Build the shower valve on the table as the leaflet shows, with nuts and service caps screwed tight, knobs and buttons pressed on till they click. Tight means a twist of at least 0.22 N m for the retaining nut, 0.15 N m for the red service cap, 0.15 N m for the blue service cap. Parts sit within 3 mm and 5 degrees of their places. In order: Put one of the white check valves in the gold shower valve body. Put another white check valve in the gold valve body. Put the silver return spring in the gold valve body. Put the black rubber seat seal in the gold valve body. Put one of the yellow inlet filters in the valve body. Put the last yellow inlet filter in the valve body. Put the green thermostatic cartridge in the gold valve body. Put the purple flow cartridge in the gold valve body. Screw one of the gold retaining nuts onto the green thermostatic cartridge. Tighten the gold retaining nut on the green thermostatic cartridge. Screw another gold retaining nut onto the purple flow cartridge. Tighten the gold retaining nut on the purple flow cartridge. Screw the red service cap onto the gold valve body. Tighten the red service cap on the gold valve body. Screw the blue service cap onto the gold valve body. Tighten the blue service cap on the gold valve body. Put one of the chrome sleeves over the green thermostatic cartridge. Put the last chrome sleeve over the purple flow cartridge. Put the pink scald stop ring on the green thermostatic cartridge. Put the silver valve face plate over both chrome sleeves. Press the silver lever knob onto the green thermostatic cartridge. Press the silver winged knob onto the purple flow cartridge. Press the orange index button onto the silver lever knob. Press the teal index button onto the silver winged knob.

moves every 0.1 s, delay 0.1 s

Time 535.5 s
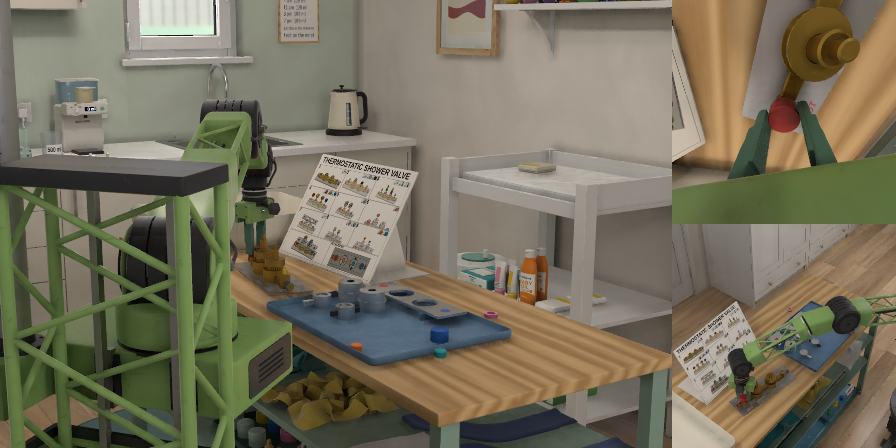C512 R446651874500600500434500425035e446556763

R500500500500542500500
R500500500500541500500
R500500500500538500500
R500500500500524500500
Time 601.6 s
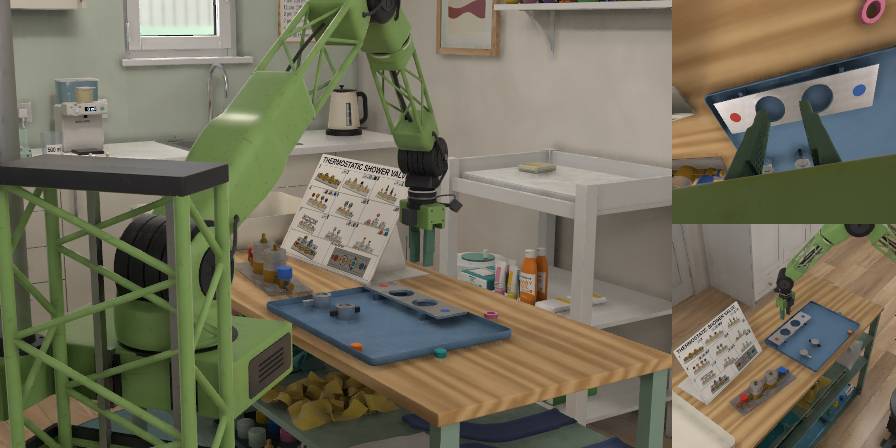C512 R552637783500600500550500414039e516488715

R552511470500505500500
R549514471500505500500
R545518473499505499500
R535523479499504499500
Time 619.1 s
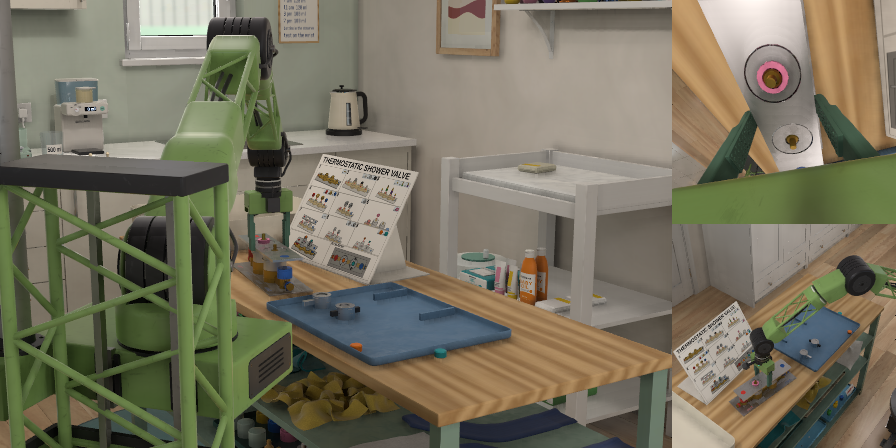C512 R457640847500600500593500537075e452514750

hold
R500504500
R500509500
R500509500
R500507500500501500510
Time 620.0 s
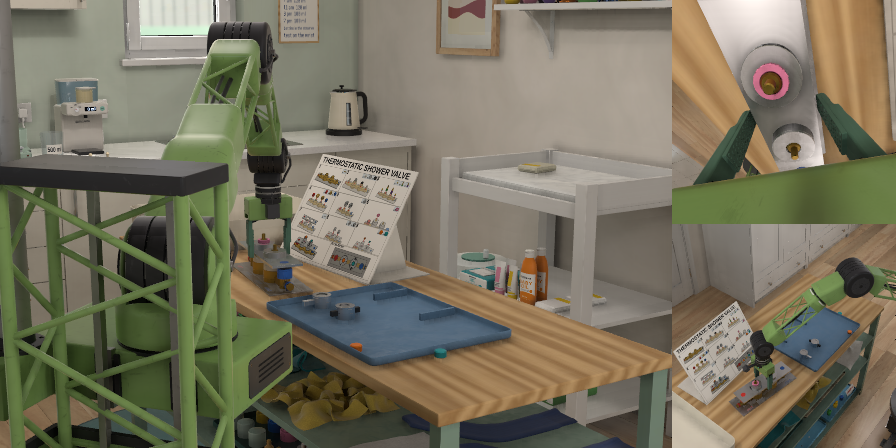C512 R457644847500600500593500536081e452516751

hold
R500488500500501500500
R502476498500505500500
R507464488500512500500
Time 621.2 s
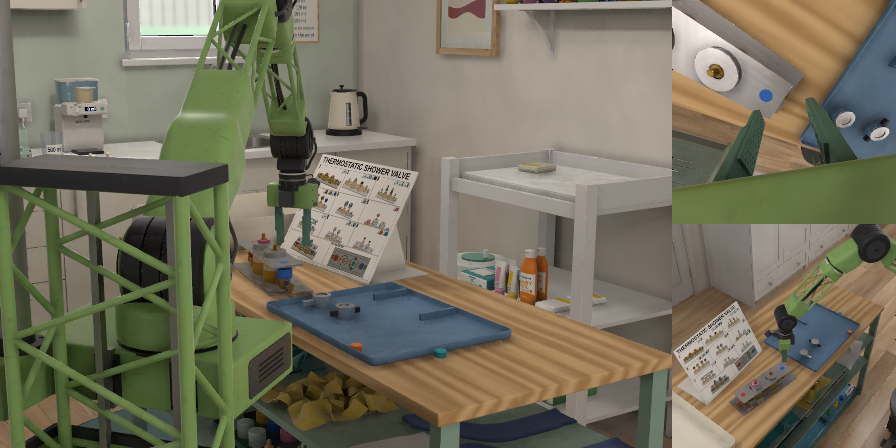C512 R477632809500600501589500454054e465484731

R526513449499530500500
R524515451499528500500
R523518456499525500500
R518520464500519500500
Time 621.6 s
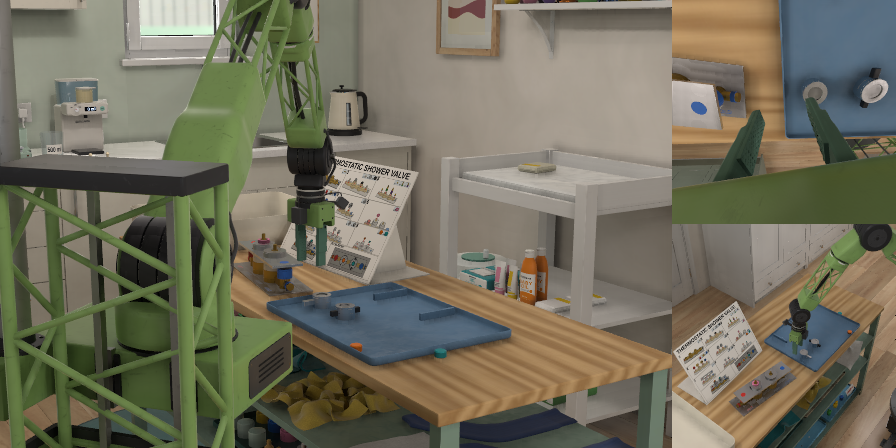C512 R488638788500600500562500421054e474479725

R513522475500514500500
R506521487499509500500
R502516495499504500500
R501509499
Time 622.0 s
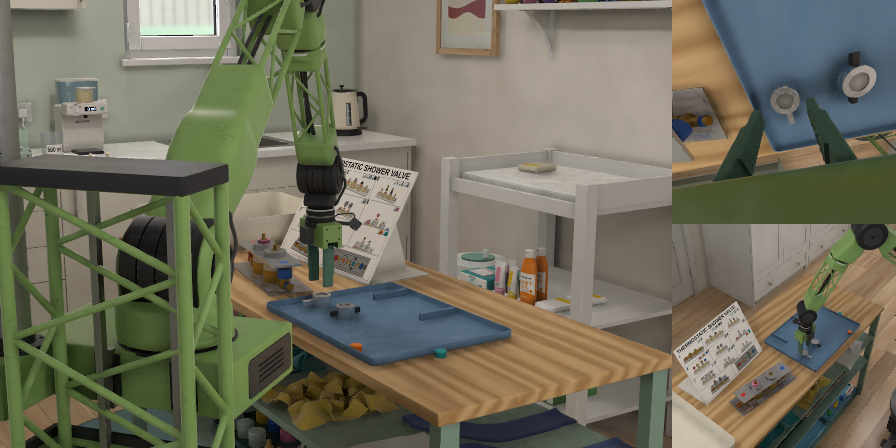C512 R491647781500600500550500413054e478483727

hold
hold
hold
R500508500500498500500
R501517500500496500500
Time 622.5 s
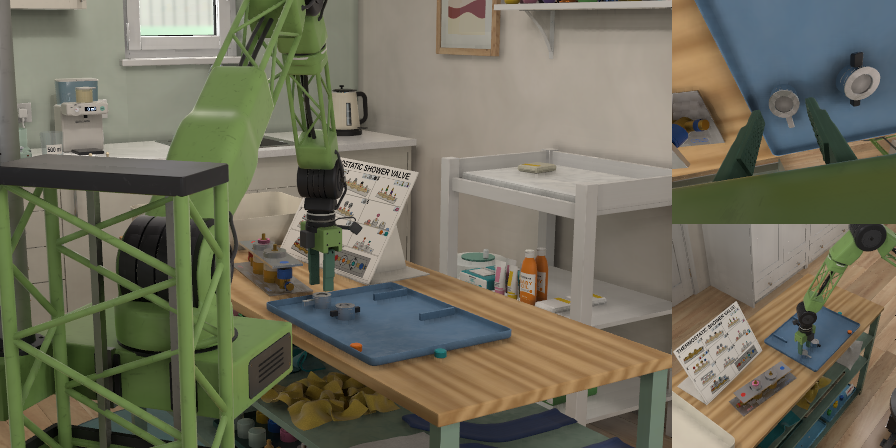C512 R491648781500600500550500413054e478484728

R501520500500496500500
R500516501
R500512500
R500509500
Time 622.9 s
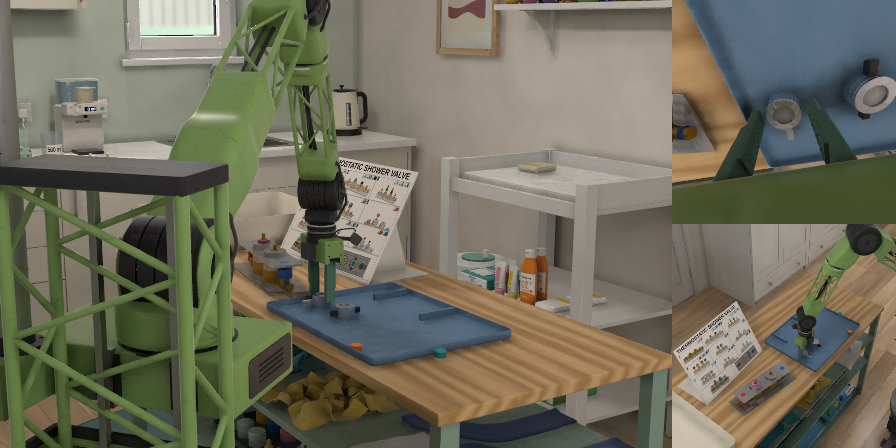C512 R491656781500600500554500416054e479489732

R500504500
hold
R500500500500500500477
hold
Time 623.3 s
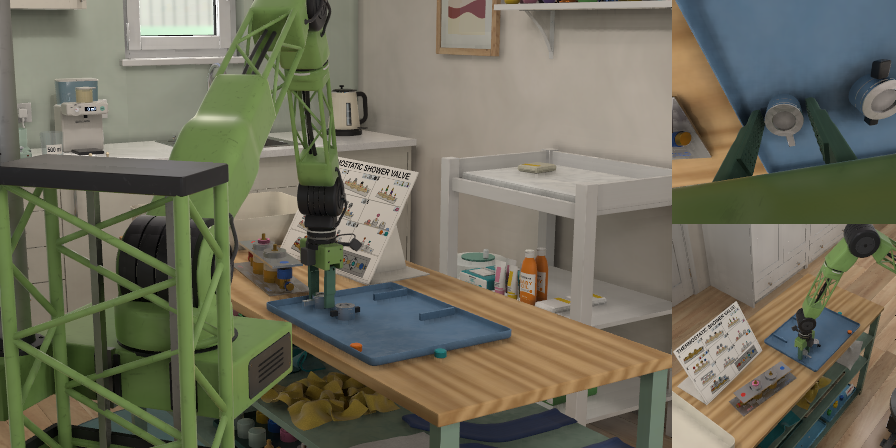C512 R491657781500600500554500416054e479490732

hold
hold
hold
hold
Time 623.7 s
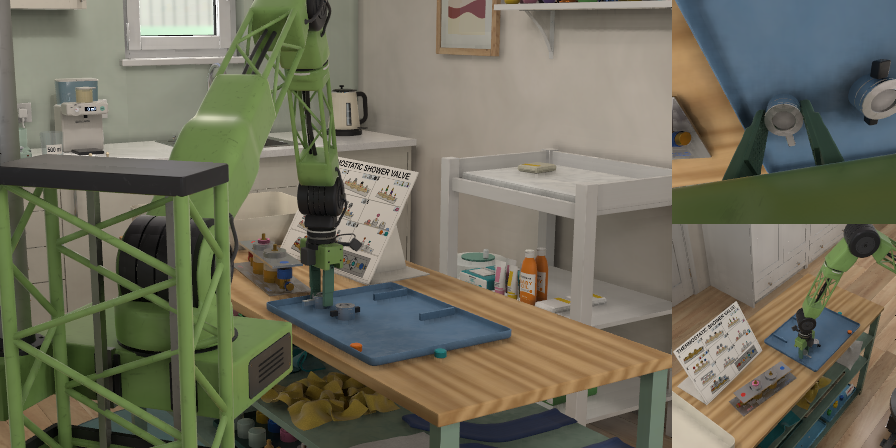C512 R491657781500600500554500416042e479490732

hold
hold
R499487502500501500500
R497474507500502500500
R489466521500504500500
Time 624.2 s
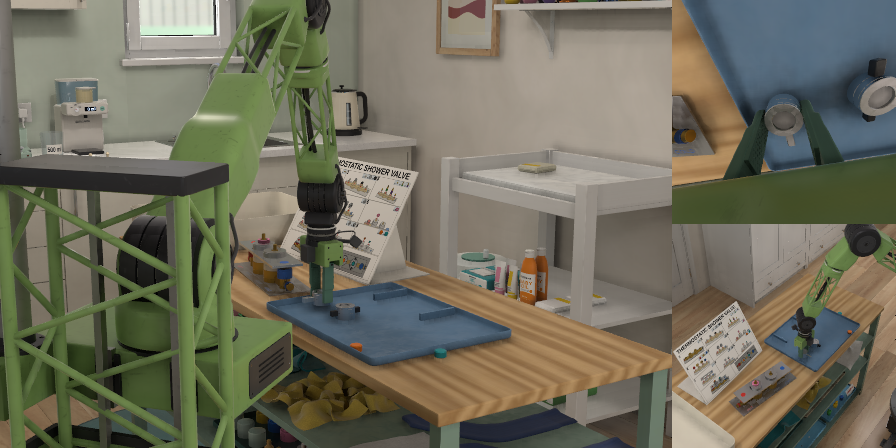C512 R491652783500600500552500415041e478486730

R482467537500505500500
R476471548500506500500
R474475552500508500500
R474480554500508500500
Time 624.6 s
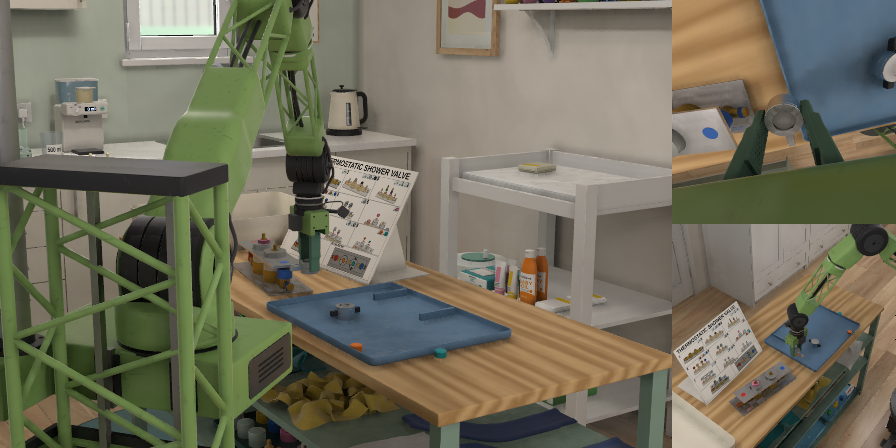C512 R481639801500600499544500410041e469485731

R474481554501508500500
R473481554501508500500
R473482554500508500500
R473482555500508500500
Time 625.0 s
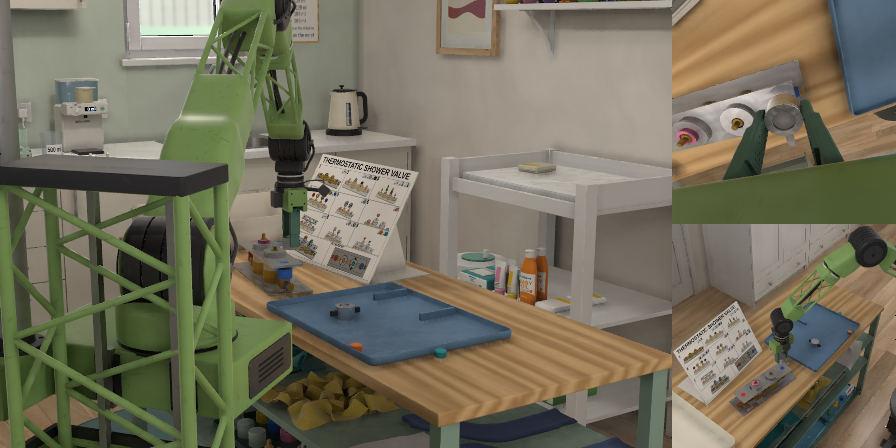C512 R470631825500600499533499405041e460493737

R474482554501508500500
R474484554501508500500
R475489551501507500500
R478498544501505500500
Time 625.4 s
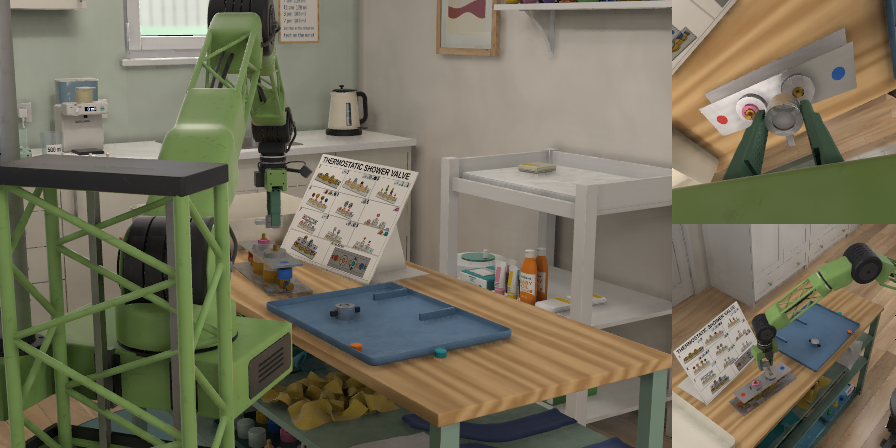C512 R458624848500600499521499402041e453507746

R483507535501504500500
R490514520
R496516508501501500500
R500510501
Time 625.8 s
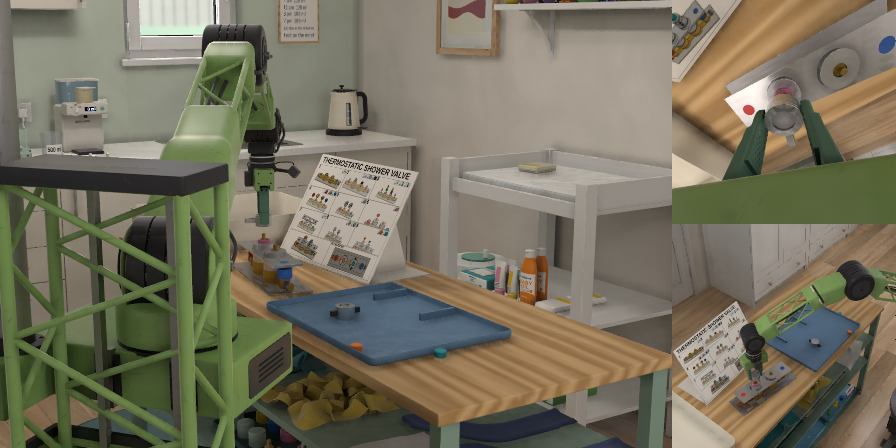C512 R453628858500600500517500402041e449519752

hold
hold
hold
R499504499
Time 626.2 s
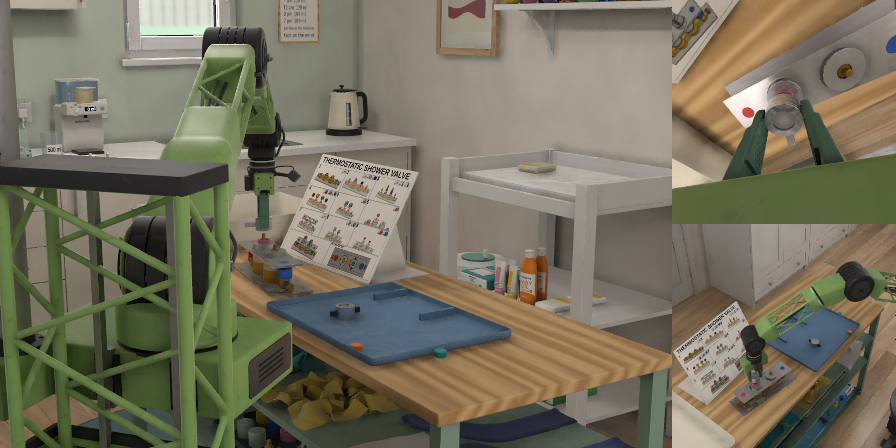C512 R453629857500600500517500402041e450519752

R499507499500499500500
R500507500500496500500
R500503500500493500500
R500502499500492500500
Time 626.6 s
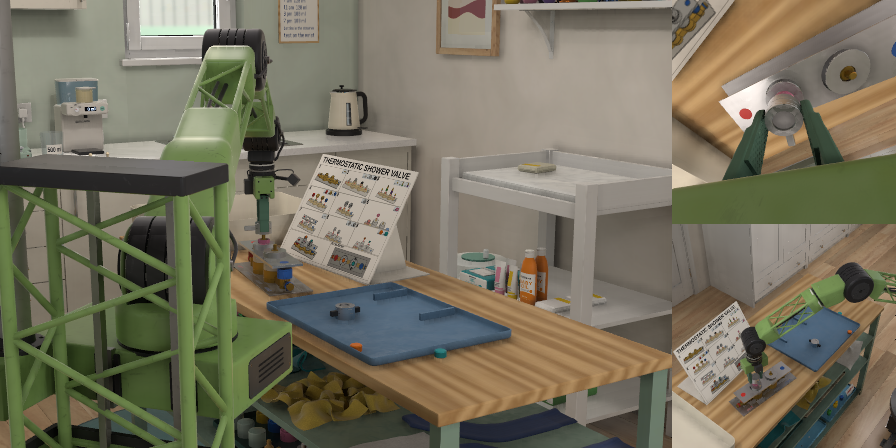C512 R453632857500600500523500403041e449520752

R500501499500492500500
R500502500499492500500
R500502500499493500500
R500502500500494500500
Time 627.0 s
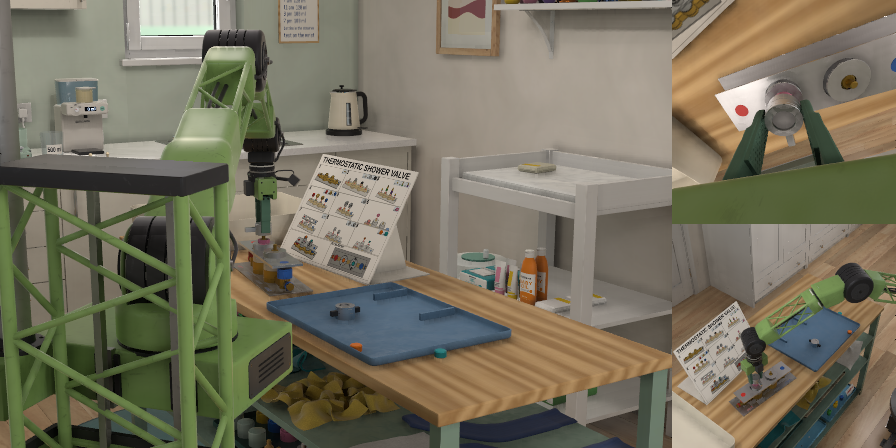C512 R453633857500600499534499406041e449521753

R500501500501496500500
R500501500500498500500
hold
hold
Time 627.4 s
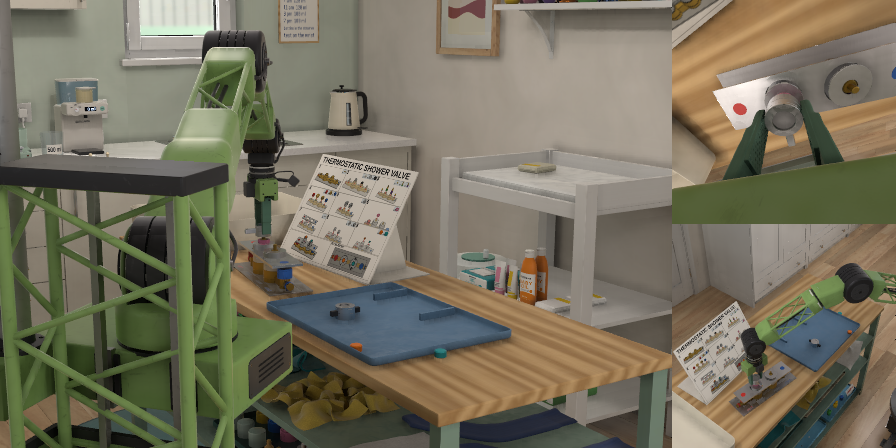C512 R453633857500600500538500407041e449521753

hold
R500509500
R500516500
R500514500
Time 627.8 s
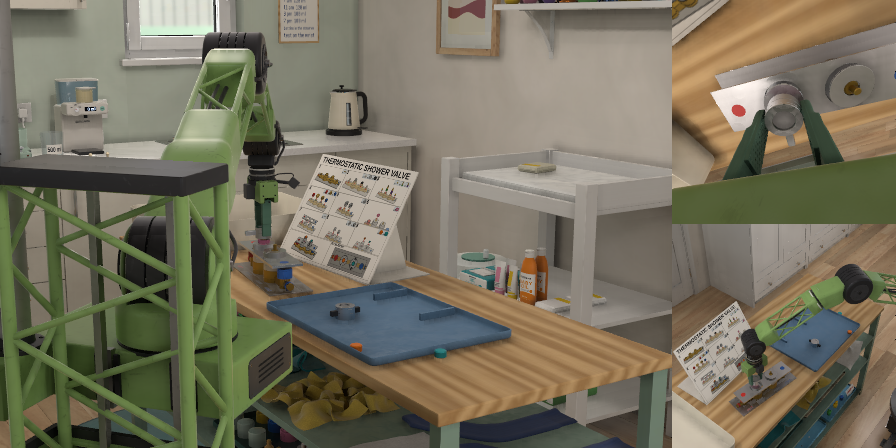C512 R453636857500600500538500407041e450522753

R500508500
R500502500
R500497500
R500495500
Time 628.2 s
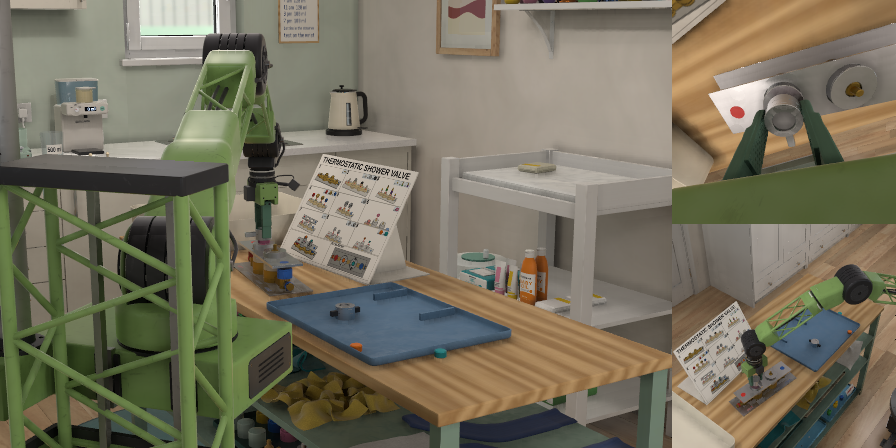C512 R453636857500600500538500407041e450522753

hold
hold
R500495500500500500510
R500495500500500500505
R500497500
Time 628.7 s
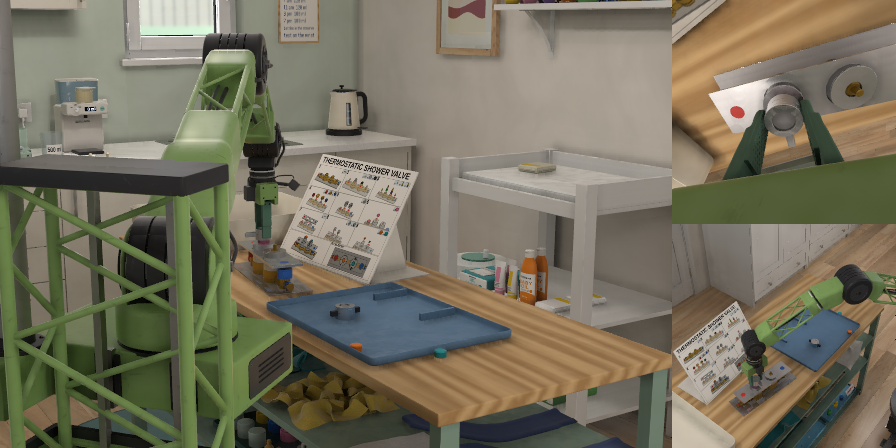C512 R453634857500600500538500407049e450521753

hold
hold
hold
hold
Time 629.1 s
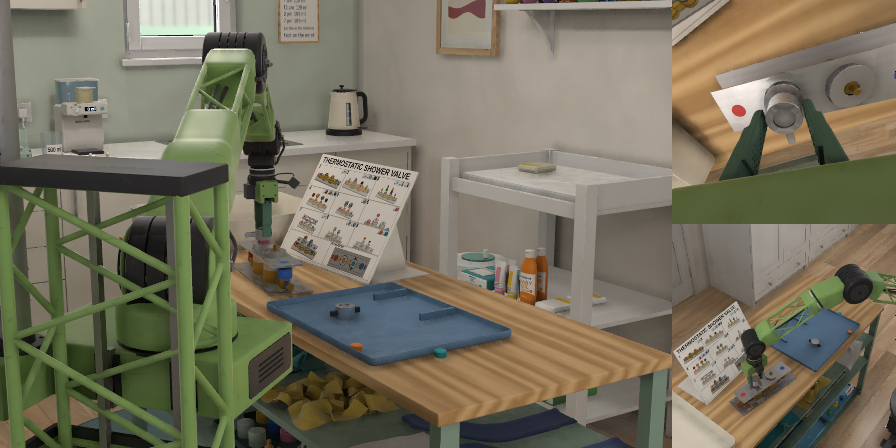C512 R453634857500600500538500407047e450521753

hold
R500487500
R501473497
R508465482500499500500
R517468467500498500504
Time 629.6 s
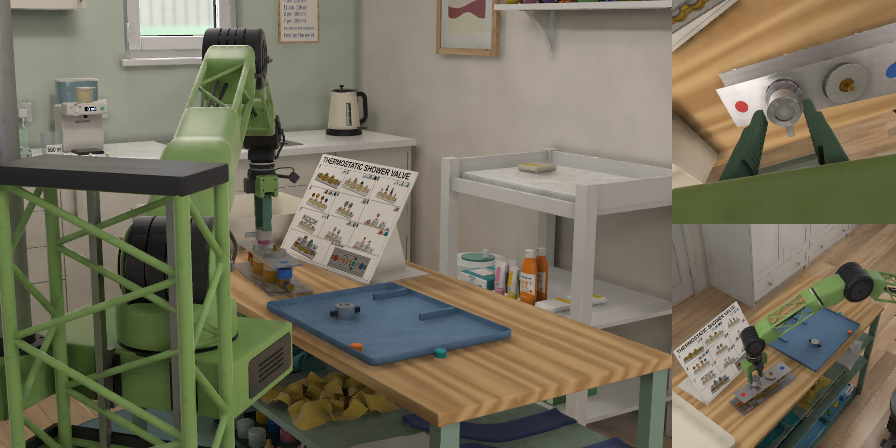C512 R454627856500600500538500407047e450513749

R525481454500497500500
R528496447500497500504
R529507444500497500500
R529509444499497500500
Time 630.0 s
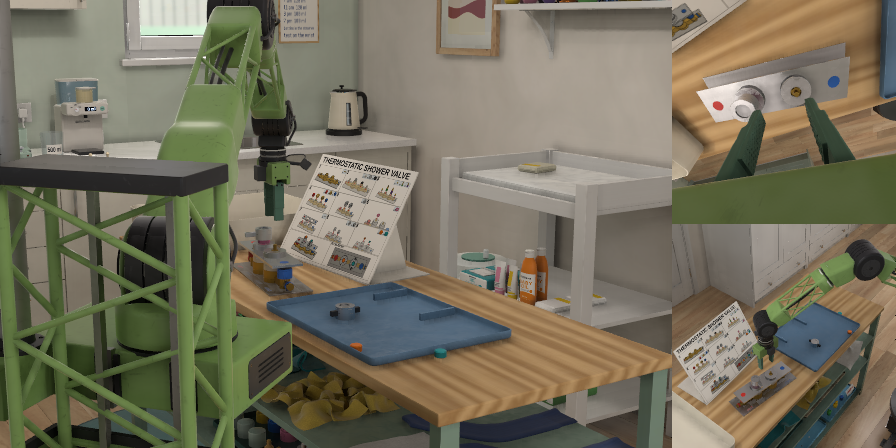C512 R465621836500600501542500409054e457493738

R529510444499497500500
R529511445499496500500
R529510444499496500500
R529511445499497500500
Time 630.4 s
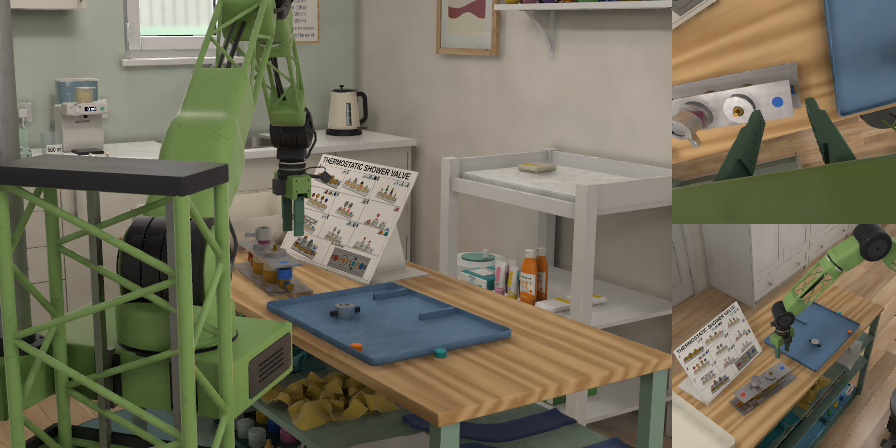C512 R477626812500600500547500412054e466481728

R529511444499497500500
R528510444500497500500
R528511445500497500500
R529512445499497500500
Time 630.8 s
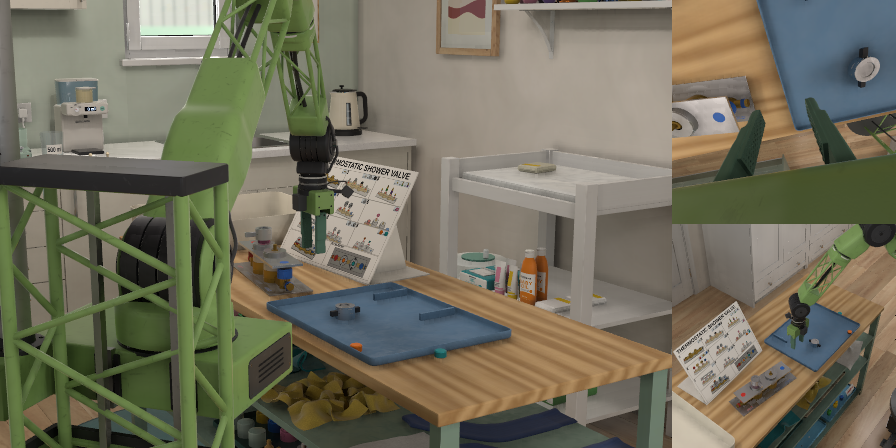C512 R490631787500600501551501414054e475473720

R528516447499497500500
R525519451499497500500
R520523461499498500500
R514526473499498500500
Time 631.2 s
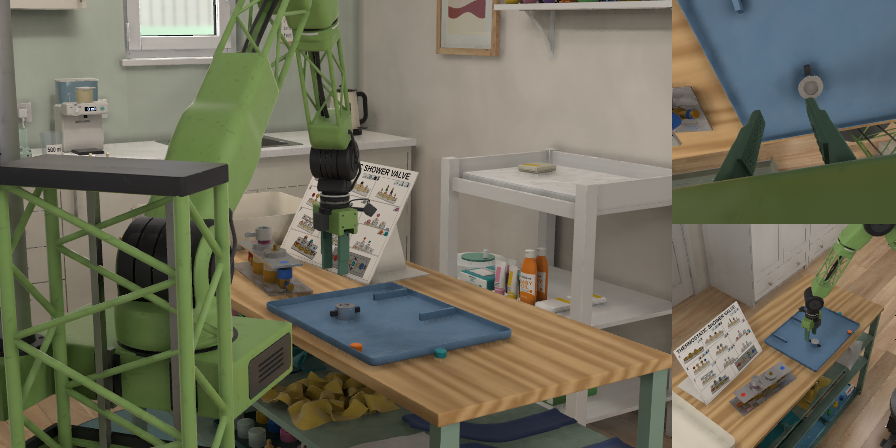C512 R501638766500600500554500416054e486472716

R507524486
R503519494
R501511499
hold
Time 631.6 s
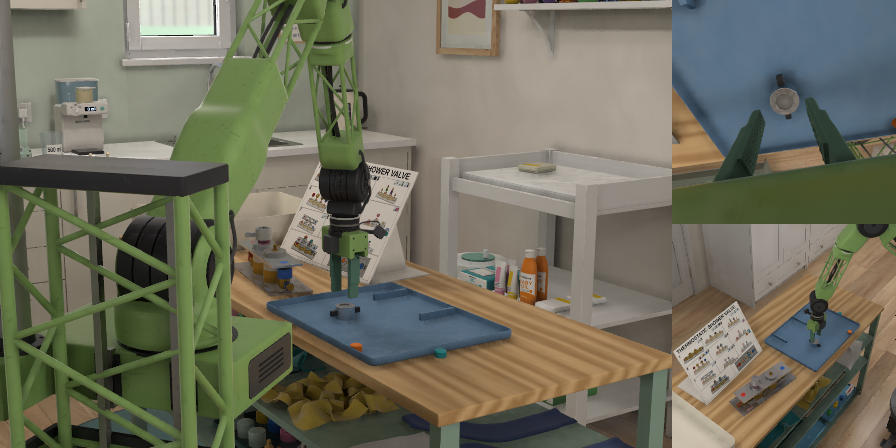C512 R504647760500600499556500417054e490477719

hold
hold
R500509500500502500500
R500517500500504500500
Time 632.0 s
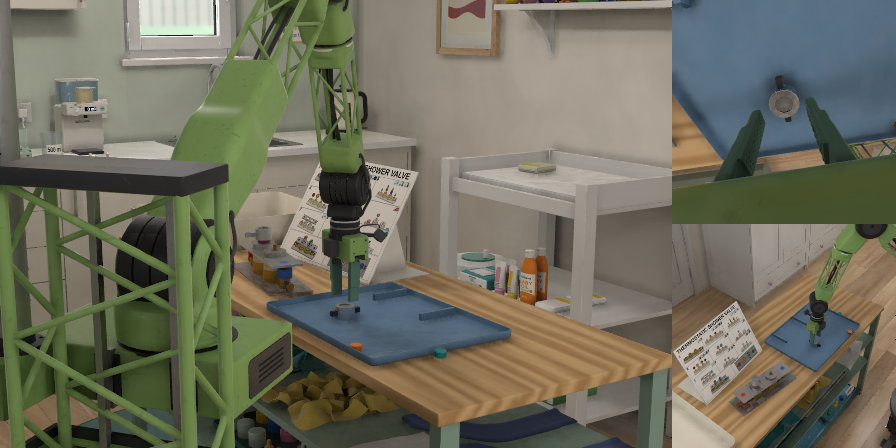C512 R504648760500600500555500417054e490478720

R501520500500503500500
R501517500
R500512500
R500509500
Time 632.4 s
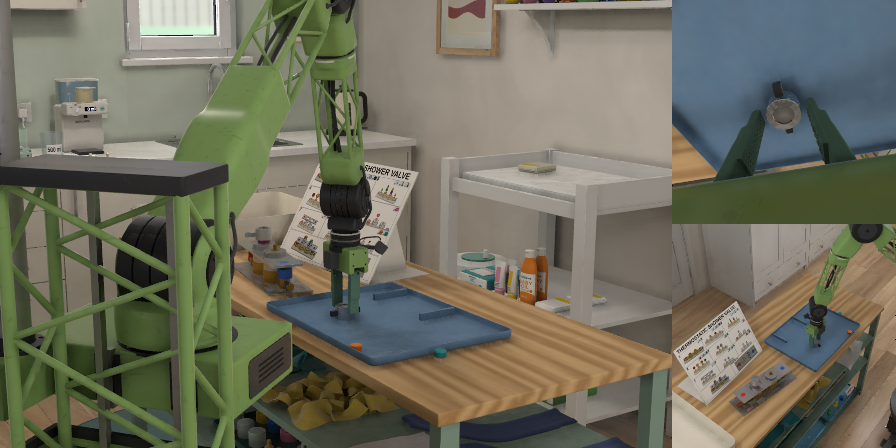C512 R505656760500600500552500415054e492484724

R500504500
R500501500
R499500500500500500478
hold
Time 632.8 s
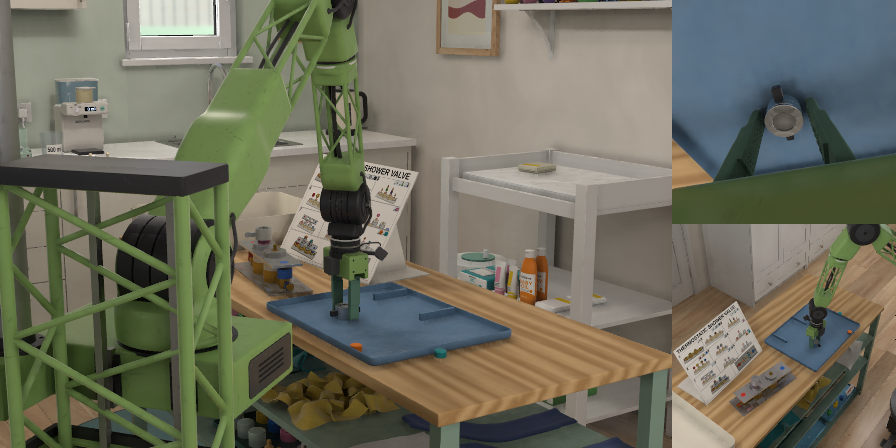C512 R505657760500600500553500415054e492485725

hold
hold
hold
hold
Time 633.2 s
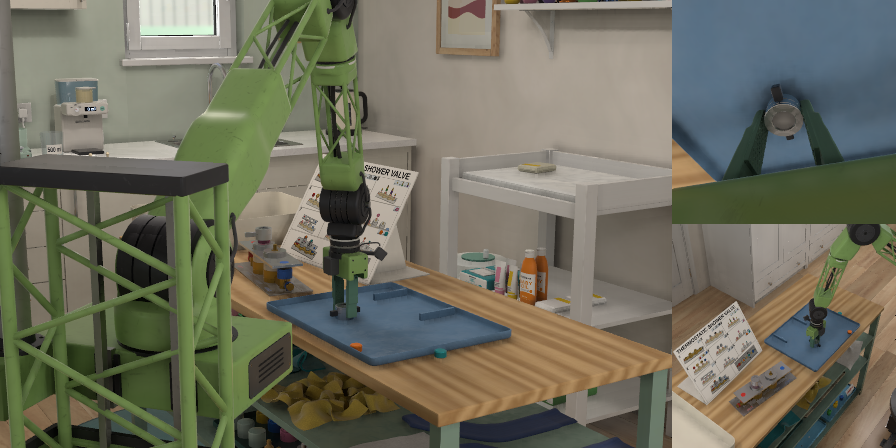C512 R504657760500600500553500415042e492485725

hold
hold
R499487502500501500500
R497474507500502500500
R488466522500503500500
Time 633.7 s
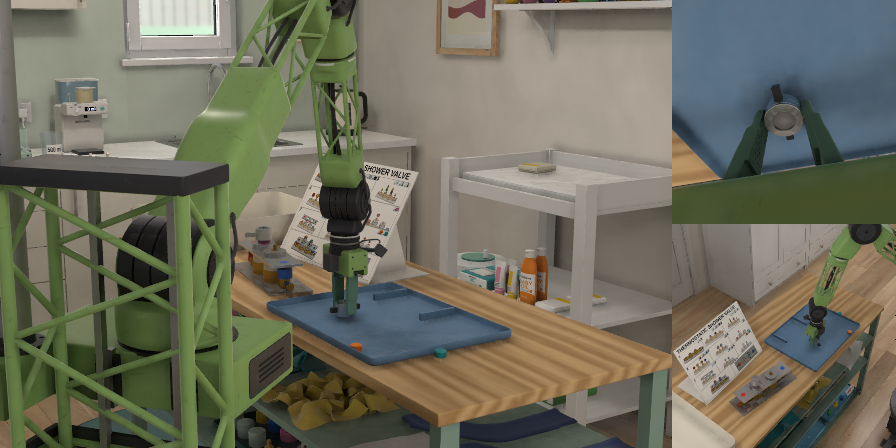C512 R504652761500600500551500414041e490481722

R479467538500505500500
R473472548500507500500
R472477552500507500500
R471481555500507500500
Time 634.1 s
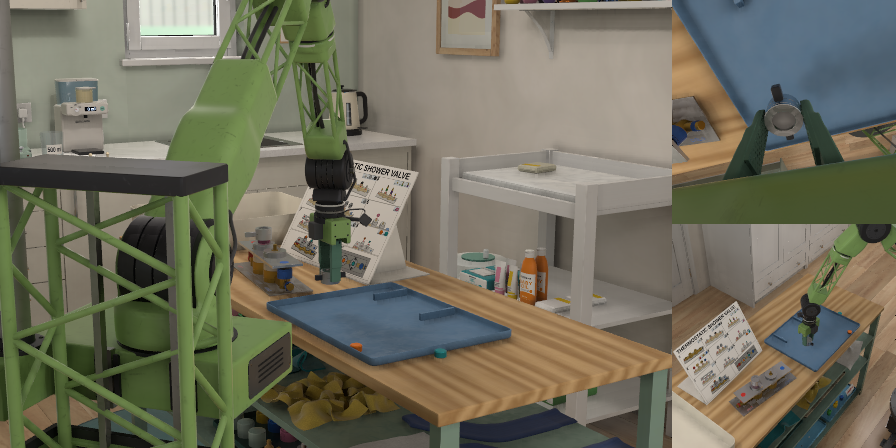C512 R493639780500600499543499410041e478477723

R470483554501508500500
R470483554501508500500
R470483554501508500500
R470483554501508500500
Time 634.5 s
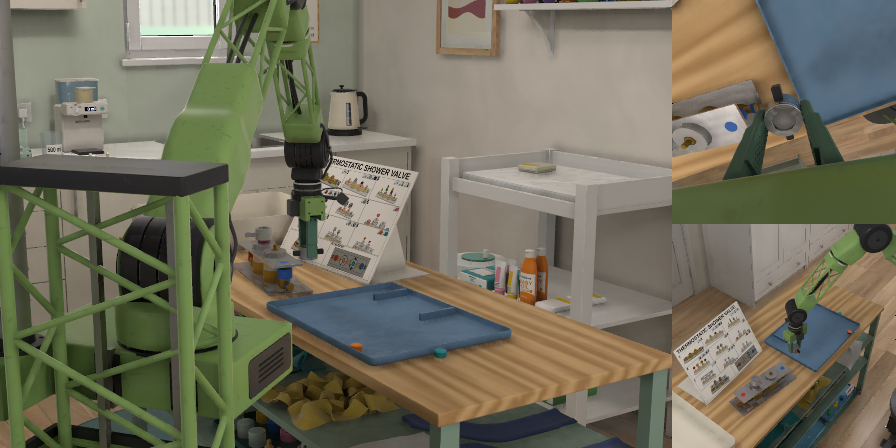C512 R480632804500600499532499405041e467482729

R471483554501507500500
R471486554500507500500
R471490552500506500500
R476499544501505500500
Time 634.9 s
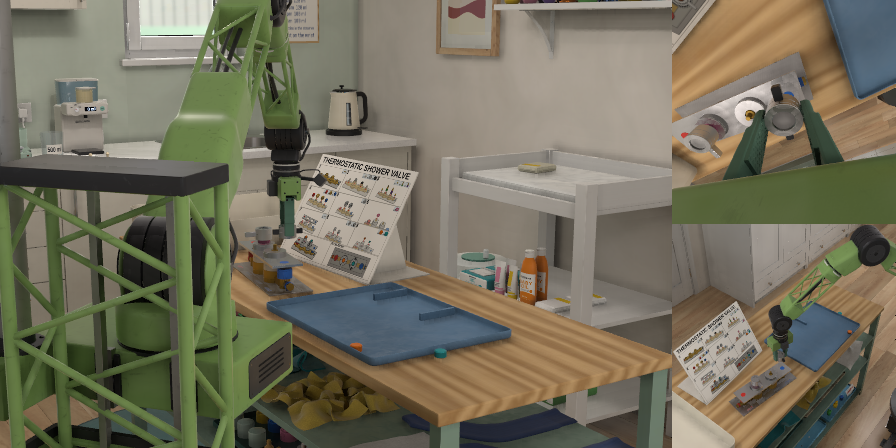C512 R467626827500600499522499402041e458491737

R481508535501504500500
R490515520
R496517508501501500500
R500510501
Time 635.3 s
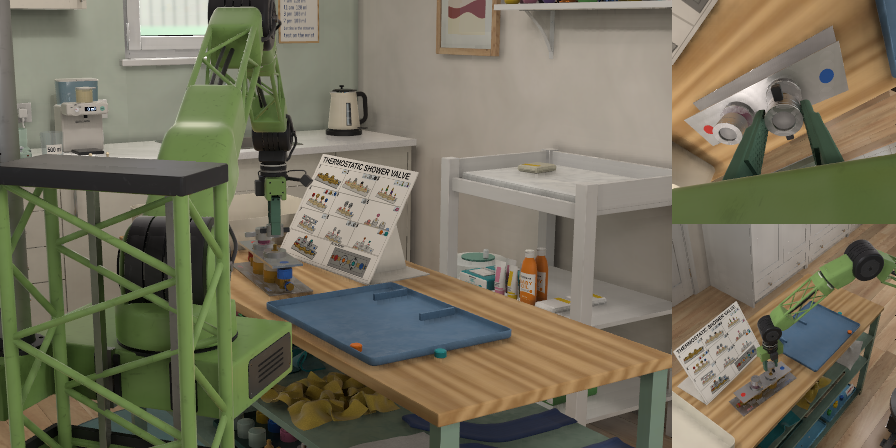C512 R462631837500600500518500402041e455501743

hold
hold
hold
R500505499
R500508499
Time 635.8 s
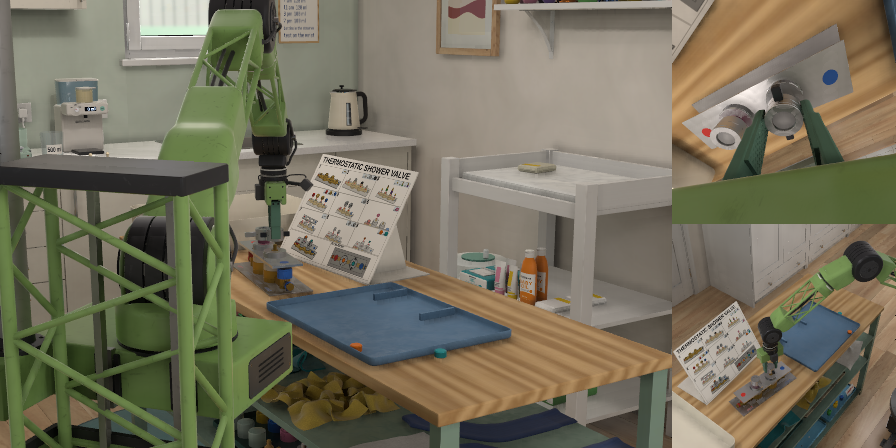C512 R462632837500600500518500402041e455501743

R500508500500497500500
R500503500500493500500
R500501500500492500500
R500501500500492500500
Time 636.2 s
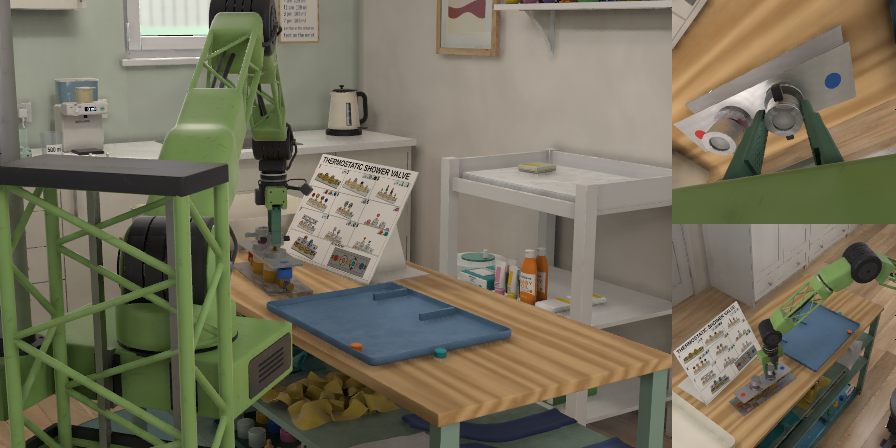C512 R462634836500600500524500403041e455502744

R500502500500492500500
R500501500500492500500
R500501500500494500500
R500502500500496500500
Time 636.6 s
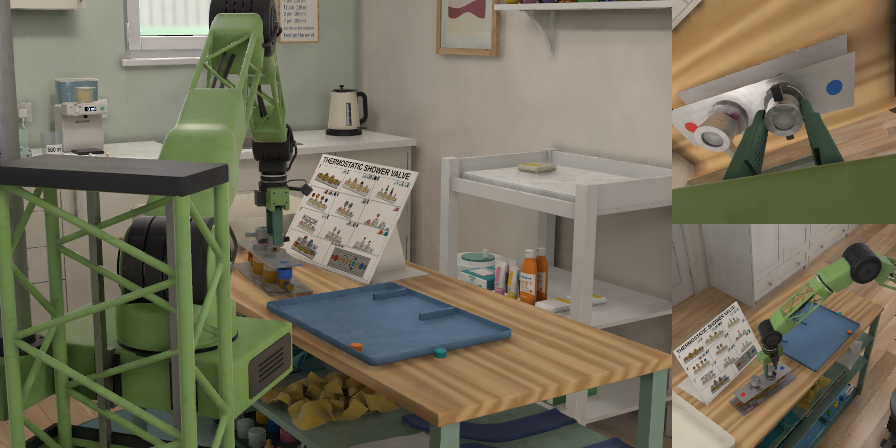C512 R462635836500600500536500407041e455503744

hold
hold
hold
R500509500
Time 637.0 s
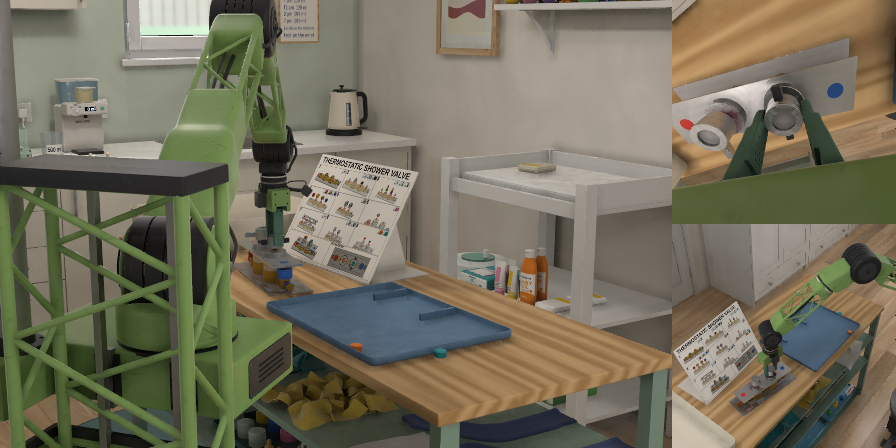C512 R462636836500600500538500407041e455503744

R500517500
R500514500
R500508500
R500502500
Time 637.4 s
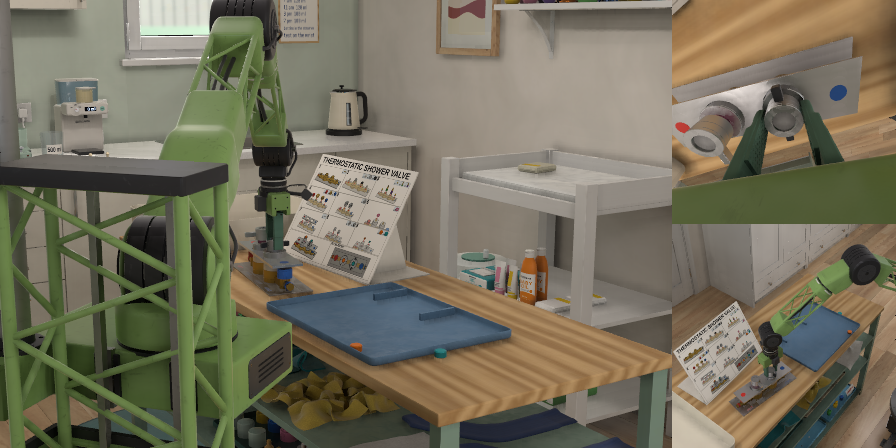C512 R462638836500600500538500407042e455505745

R500497500
R500495500
hold
hold
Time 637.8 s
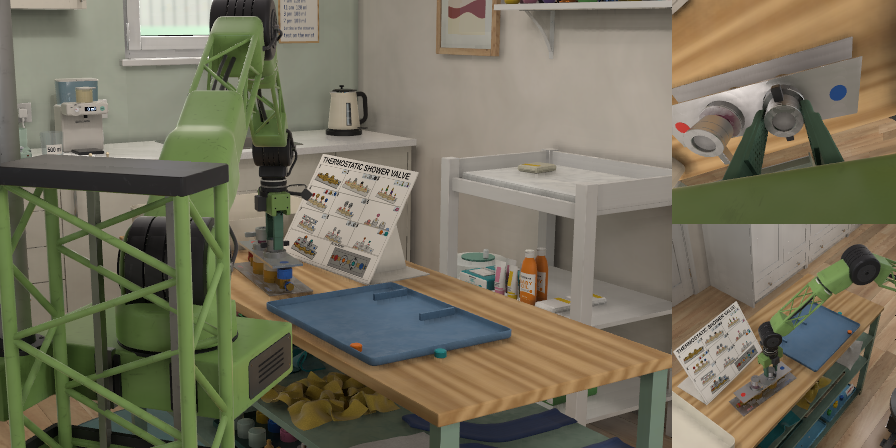C512 R462638836500600500538500407041e455504745

R500495500500500500510
R500495500500500500505
hold
hold
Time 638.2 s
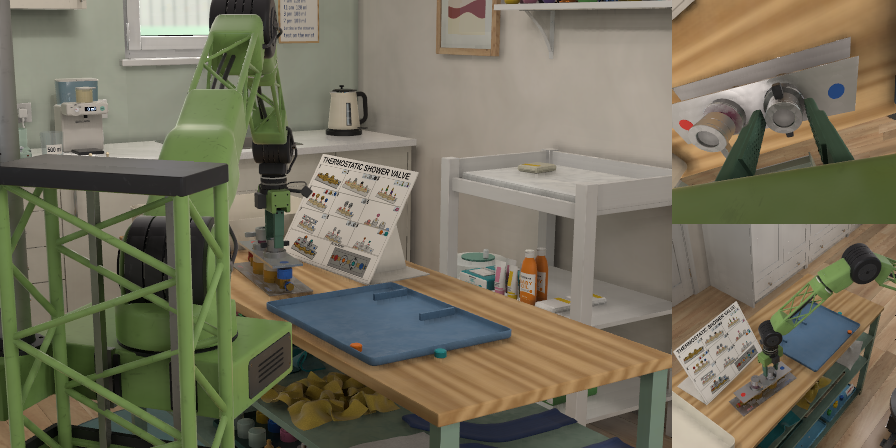C512 R462637836500600500538500407047e455503744

hold
hold
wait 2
R500487499
R501473497
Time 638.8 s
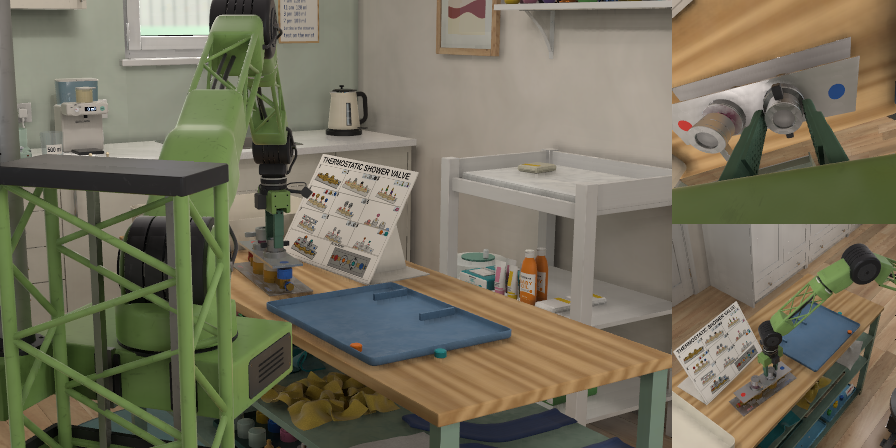C512 R462637836500600500538500407047e455502744

R506464482500499500500
R513467465499499500494
R518478451500499500500
R521494443500498500490
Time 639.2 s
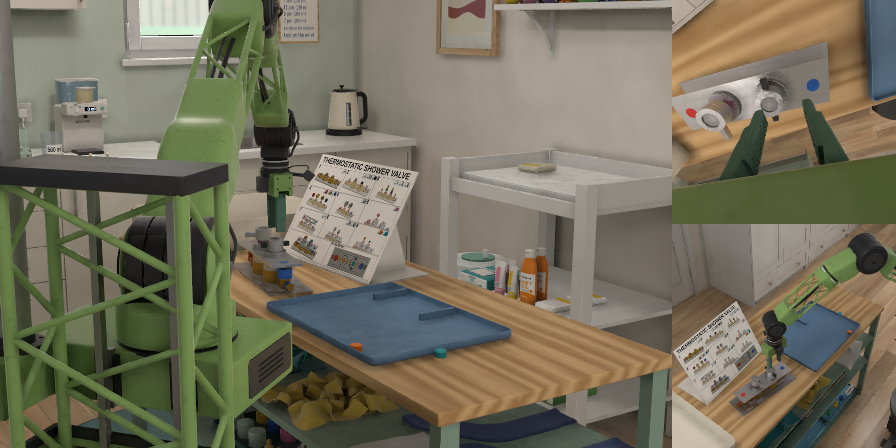C512 R466622826500600500539500408041e458486733

R522506440
R522509439499498500500
R521509439499498500500
R521510440499498500500
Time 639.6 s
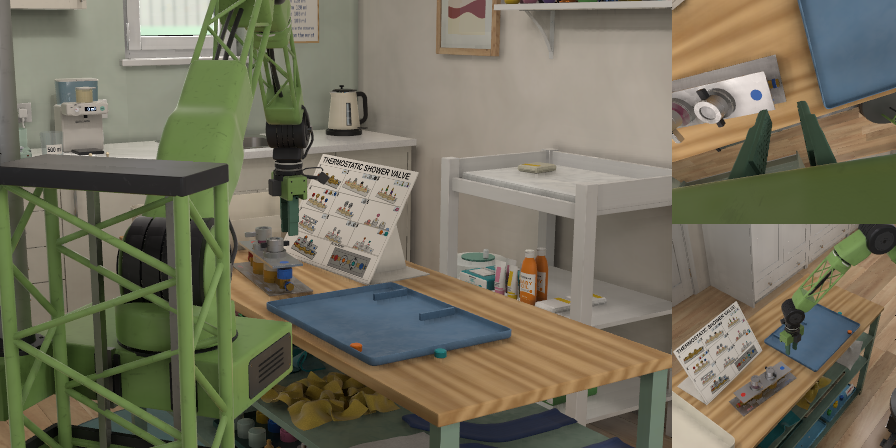C512 R475625800500600501542500409034e464474723

R522510440499498500500
R522510440499498500500
R521510440499498500500
R521510440500498500500
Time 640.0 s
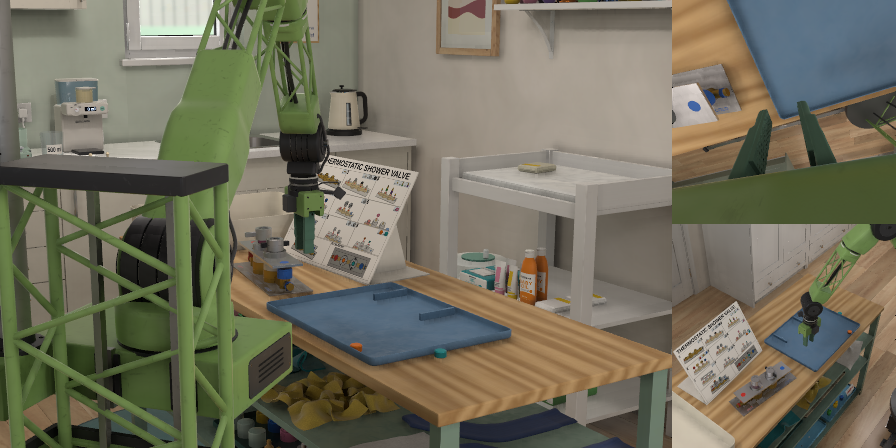C512 R484629774500600500545500410034e472466714

R521510440500498500500
R522510440499498500500
R522510440499498500500
R521510440499498500500
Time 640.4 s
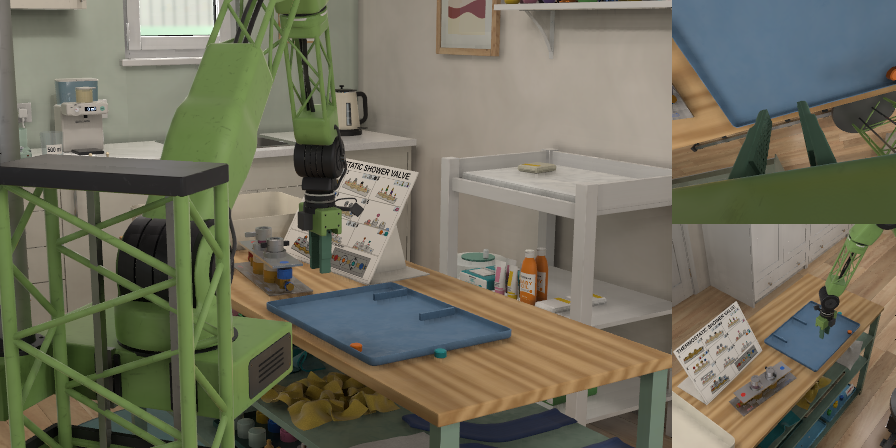C512 R494633748500600501547500412034e482462707

R521510440499498500500
R521511441499498500500
R521514442500498500500
R519519446
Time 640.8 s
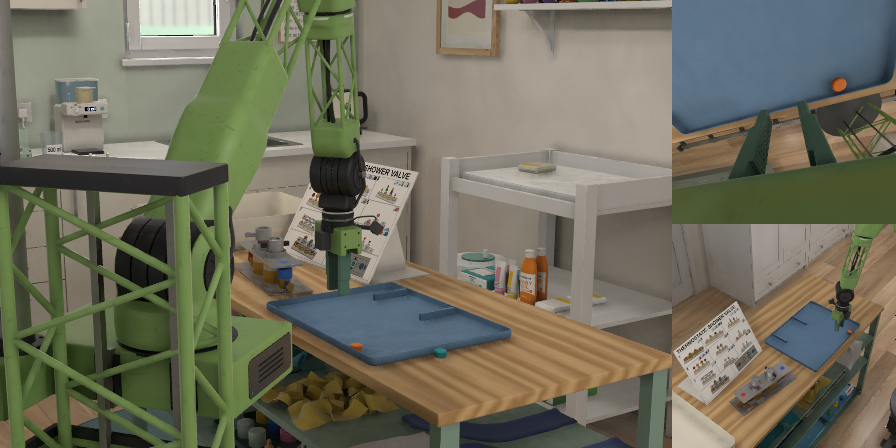C512 R503638722500600500550500413034e496462701

R515524458499499500500
R510527471
R505525484
R502520494500499500500
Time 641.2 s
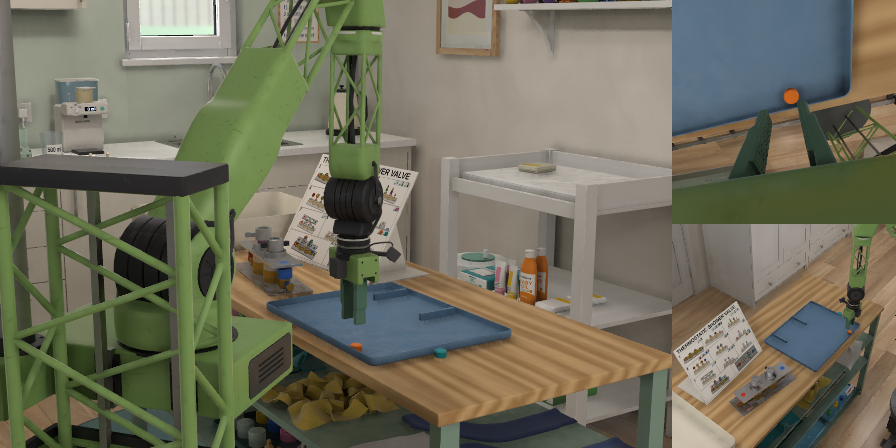C512 R509648706500600500551500414034e508471704

R500511499
hold
hold
hold
